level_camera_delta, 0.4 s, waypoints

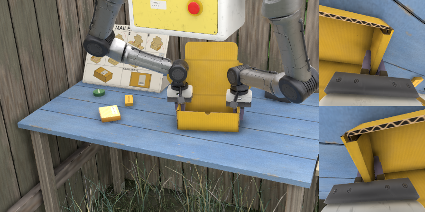R 273 839 1611, 0 100 1, -99 -1 17, 14. L 46 826 1647, 1 100 1, -99 1 17, 10. Base. Camera 871, -2 44 90, 100 5 0

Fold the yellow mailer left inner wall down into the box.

R499515497499500500500 L498495500499500501497 B500500500
